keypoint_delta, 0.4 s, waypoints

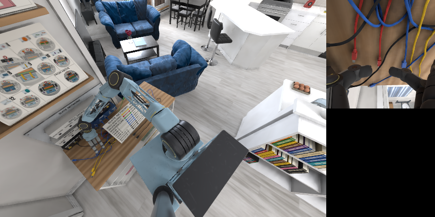R -652 1021 283, -16 94 -31, 80 -6 -60, 36, tips 0 -31 158, 30 124 158, 0 29 160, -30 125 157. Base. Camera 1899, 0 84 54, 100 0 0

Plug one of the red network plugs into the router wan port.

R499501504516502494501503511t500507500i500500499m500495500r500500500 B500500500
